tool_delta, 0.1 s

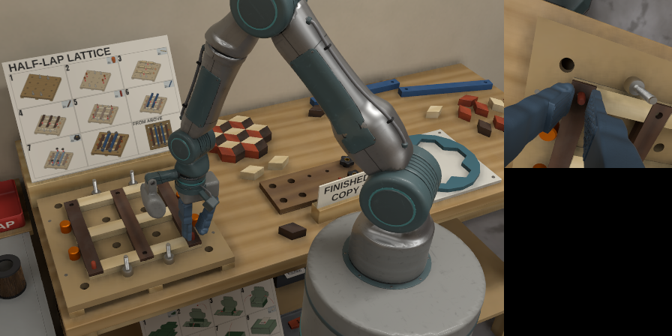R -118 999 1068, -5 100 -3, -90 -6 -42, 18. Base. Camera 1077, 1 60 80, 100 -2 0

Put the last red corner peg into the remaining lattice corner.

R498493476500500503500 B500500500
